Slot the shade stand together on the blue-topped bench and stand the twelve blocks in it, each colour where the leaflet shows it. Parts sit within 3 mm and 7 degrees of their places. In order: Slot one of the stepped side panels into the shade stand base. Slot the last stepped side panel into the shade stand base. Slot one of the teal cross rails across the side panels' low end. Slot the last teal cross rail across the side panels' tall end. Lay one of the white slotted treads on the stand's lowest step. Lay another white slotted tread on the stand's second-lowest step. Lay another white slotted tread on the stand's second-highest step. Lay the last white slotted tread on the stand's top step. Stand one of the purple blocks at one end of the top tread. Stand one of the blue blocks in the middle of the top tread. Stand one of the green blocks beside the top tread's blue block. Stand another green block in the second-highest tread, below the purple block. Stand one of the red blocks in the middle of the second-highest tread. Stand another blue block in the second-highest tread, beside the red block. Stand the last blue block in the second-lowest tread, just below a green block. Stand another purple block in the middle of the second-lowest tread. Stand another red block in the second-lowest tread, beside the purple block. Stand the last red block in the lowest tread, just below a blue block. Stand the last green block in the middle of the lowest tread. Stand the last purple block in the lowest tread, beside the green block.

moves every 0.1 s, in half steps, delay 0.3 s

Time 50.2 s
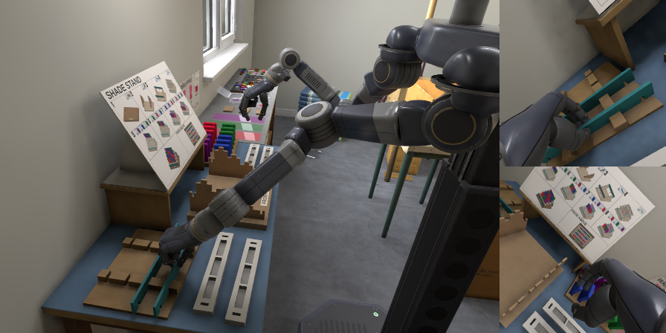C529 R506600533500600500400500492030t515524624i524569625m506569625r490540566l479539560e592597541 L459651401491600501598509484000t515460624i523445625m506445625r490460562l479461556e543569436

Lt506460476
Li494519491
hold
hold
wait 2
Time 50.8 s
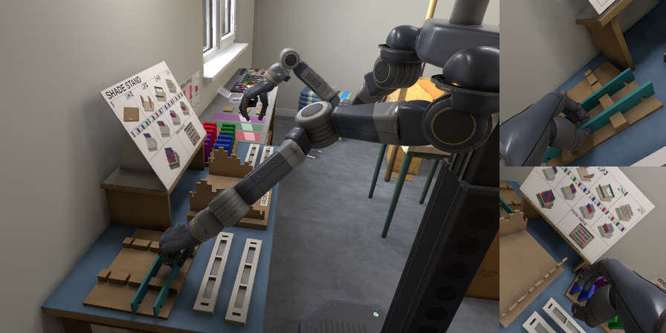C529 R506600533500600500400500492030t515524624i524569625m506569625r490540566l479539560e592597541 L459651401491600501598509484000t515460624i525446625m506445625r491460562l481465560e543569436

hold
hold
L502498496
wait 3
Le502508499
Le514532499
Le528554496
Le531562491
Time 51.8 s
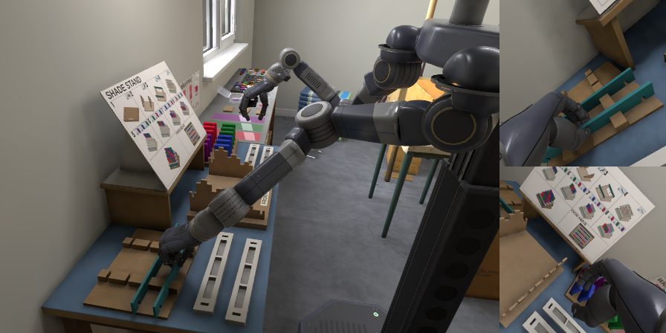C529 R506600533500600500400500492030t515524624i524569625m506569625r490540566l479539560e592597541 L459651401491600501598509484000t515460624i525445625m506445625r491460562l481465560e543569436

L502498499e530560487
Le528558481
Le529556475
Le528554471
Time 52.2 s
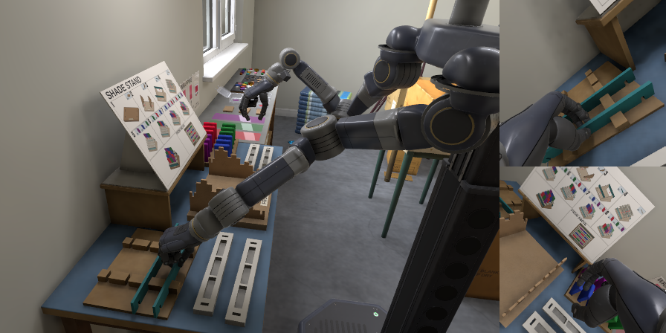C529 R506600533500600500400500492030t515524624i524569625m506569625r490540566l479539560e592597541 L459651401492600501598509484000t515460624i525445625m506445625r491460562l481465560e548579435

Le525552467
Le523548464
Le520544461
Le518542458
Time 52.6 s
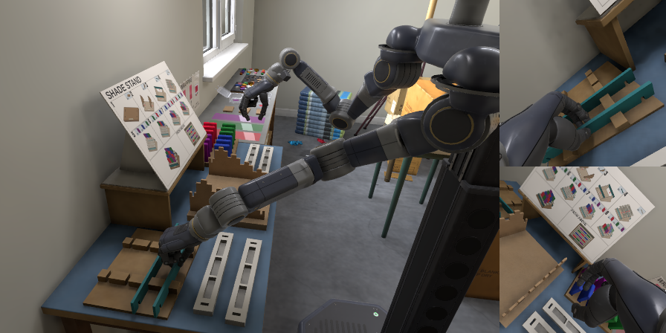C529 R506600533500600500400500492030t515524624i524569625m506569625r490540566l479539560e592597541 L459650401492600501598508484000t515460624i525445625m506445625r491460562l481465560e555591430

Le517538456
Le514532456
Le512528457
Le510526457
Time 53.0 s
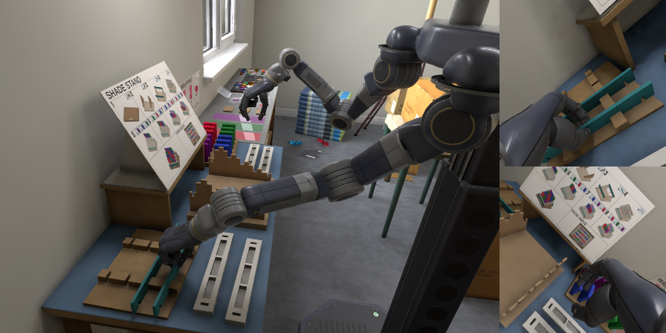C529 R506600533500600500400500492030t515524624i524569625m506569625r490540566l479539560e592597541 L459650401492600501598508484000t515460624i525445625m506445625r491460562l481465560e560602422

L502498499e508522455
Le507520457
L503490498e504514466
L503474498e498504481
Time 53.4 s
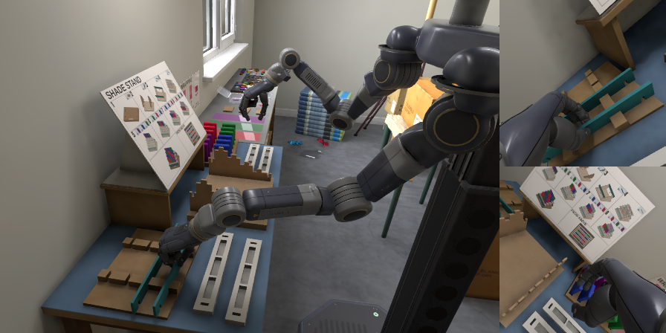C529 R506600533500600500400500492030t515524624i524569625m506569625r490540566l479539560e592597541 L459651401492600501598508484000t515460624i525445625m506445625r491460562l481465560e563608412

L507460502e498498497
L514452505e499498506
L534446514
L558444528
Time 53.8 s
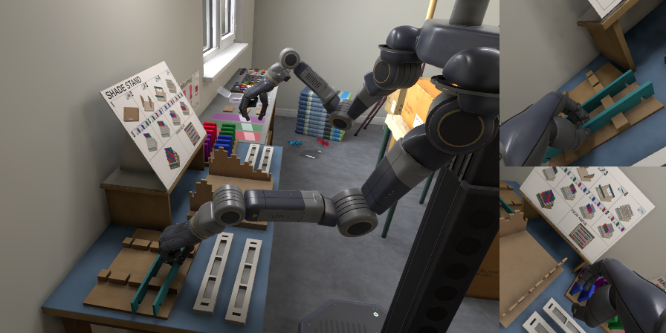C529 R506600533500600500400500492030t515524624i524569625m506569625r490540566l479539560e592597541 L459648401491600501598509484000t515460624i525445625m506445625r491460562l481465560e564612405

L574444539
L579446542
L579450550
L576454555
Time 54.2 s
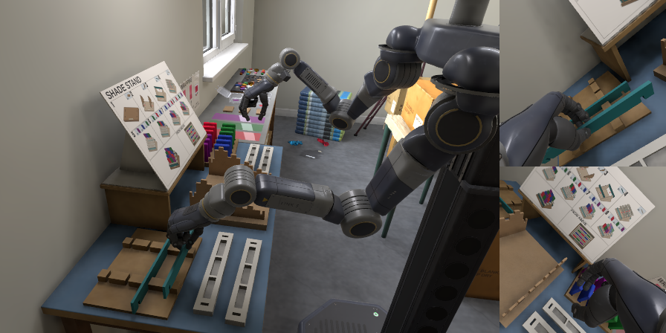C529 R506600533500600500400500492030t515524624i524569625m506569625r490540566l479539560e592597541 L466637405491600501598509484000t515460624i525445625m506445625r491460562l481465560e569613406

L570464564
L565478576
L558494587
L550506590
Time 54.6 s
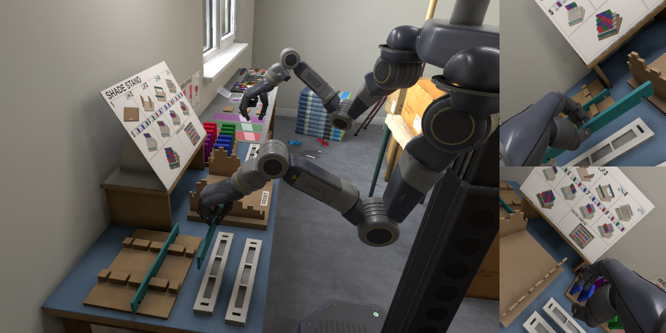C529 R506600533500600500400500492030t515524624i524569625m506569625r490540566l479539560e592597541 L481627414491600501598509484000t515460624i525445625m506445625r491460562l481465560e579617403

L546514591
L546518591502500499500
L546518591e512498516
L546516591
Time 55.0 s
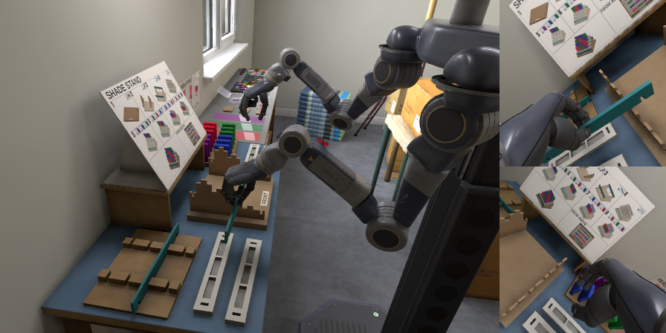C529 R506600533500600500400500492030t515524624i524569625m506569625r490540566l479539560e592597541 L496624434491600501598509484000t515460624i525445625m506445625r491460562l481465560e585618402

L547514593
L546512591
L543512591
L539516589
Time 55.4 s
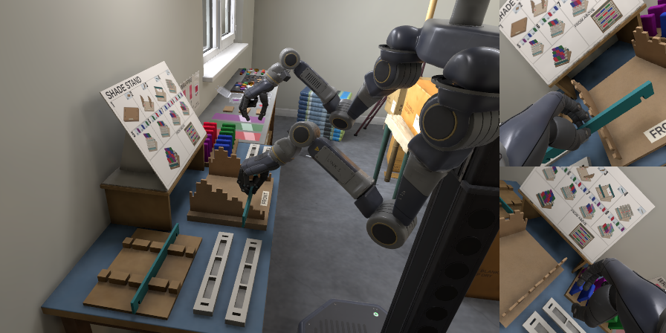C529 R506600533500600500400500492030t515524624i524569625m506569625r490540566l479539560e592597541 L506628455491600502598509484000t515460624i525445625m506445625r491460562l481465560e588618404

L530520571
L519522546
L510516523
hold
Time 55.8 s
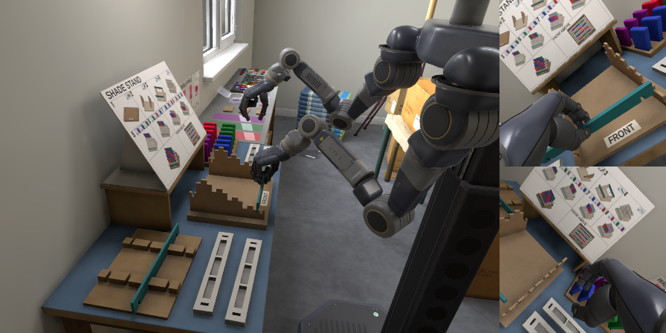C529 R506600533500600500400500492030t515524624i524569625m506569625r490540566l479539560e592597541 L514631472492600501598508484000t515460624i525445625m506445625r491460562l481465560e588615412

hold
hold
L502500499501500502500
L502504499501500504500
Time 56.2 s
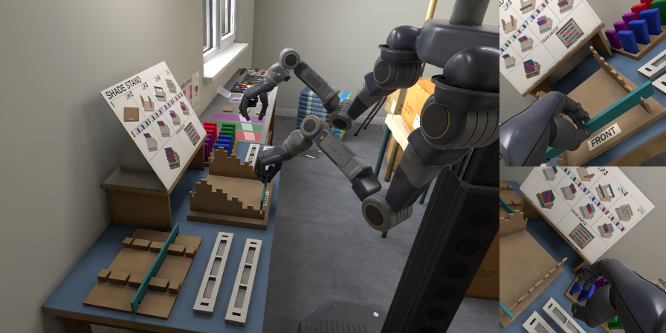C529 R506600533500600500400500492030t515524624i524569625m506569625r490540566l479539560e592597541 L518635482492600501598508484000t515460624i525445625m506445625r491460562l481465560e588614414

L503506500501500507500
L504508502502500509500
L504510502502498509500
L503510500502498509500
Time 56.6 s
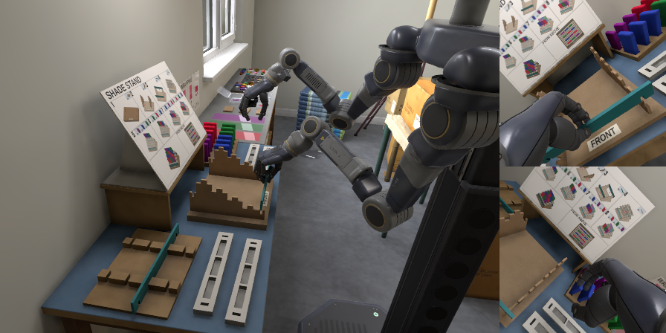C529 R506600533500600500400500492030t515524624i524569625m506569625r490540566l479539560e592597541 L518635482490600502598510484000t515460624i525445625m506445625r491460562l481465560e588615413

L501508502502500509500
L503508500
L503508498
L503504498
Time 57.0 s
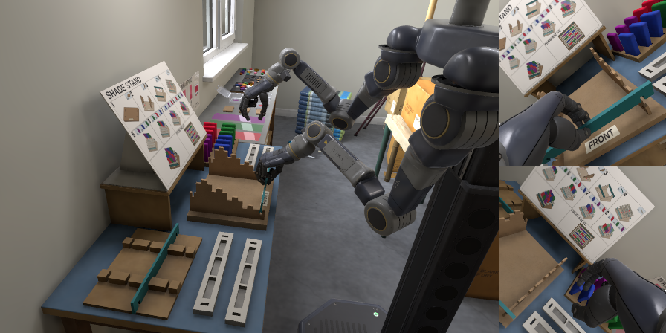C529 R506600533500600500400500492030t515524624i524569625m506569625r490540566l479539560e592597541 L518637483485599503598516485000t515460624i525445625m506445625r491460562l481465560e589616411

L508504497
L508504497
L508502497499500498500
L503500498498500494500
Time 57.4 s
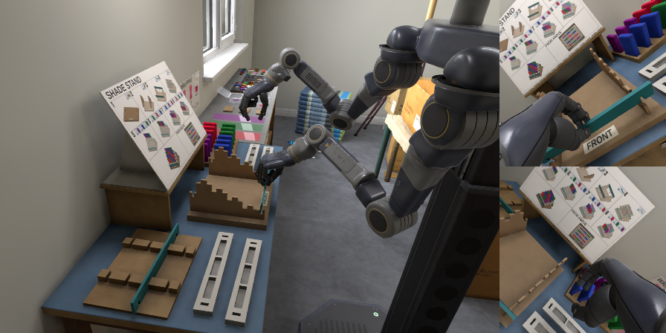C529 R506600533500600500400500492030t515524624i524569625m506569625r490540566l479539560e592597541 L518639483481598503597519485000t515460624i525445625m506445625r491460562l481465560e589616410

L497502500499500488500
L494506499497500487500
L494508499496500488500
L496504498
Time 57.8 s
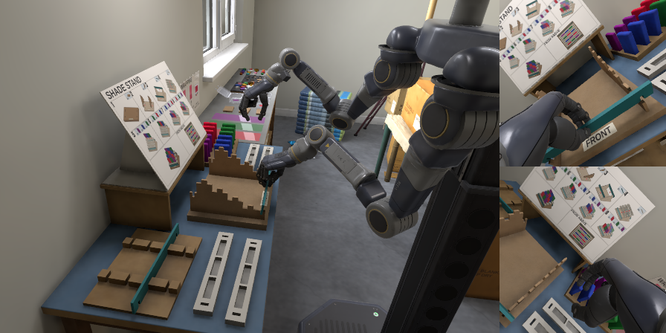C529 R506600533500600499400500492030t515524624i524569625m506569625r490540566l479539560e592597541 L519640483483599502597517485000t515460624i525445625m506445625r491460562l481465560e589616410

L499500498500500497500
hold
hold
L502502496499500498500
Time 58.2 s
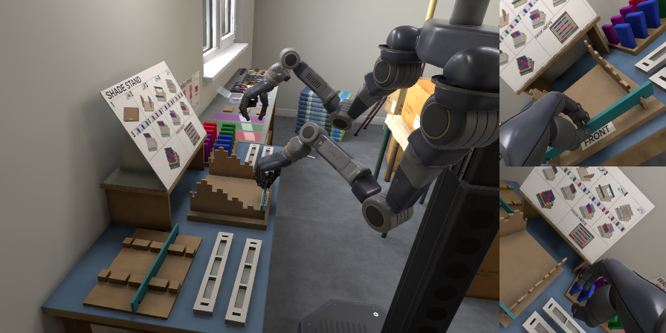C529 R506600533500600500400500492030t515524624i524569625m506569625r490540566l479539560e592597541 L518641483491600500598508485000t515460624i525445625m506446625r491460562l481465560e588615413

L502506496
L501504494499500498500
L500500490
L500498487
